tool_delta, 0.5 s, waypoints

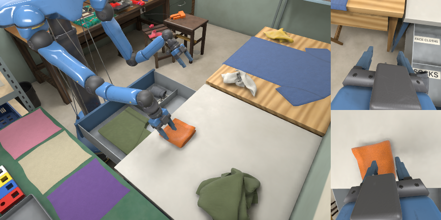R -5 835 648, 46 87 -18, -63 18 -76, 52. L 125 840 1253, 60 70 -38, -63 12 -76, 70. Base. Camera 1047, -2 72 69, 100 3 0

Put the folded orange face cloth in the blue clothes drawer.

R495499536500500501500 L499500501500500500500 B500500500
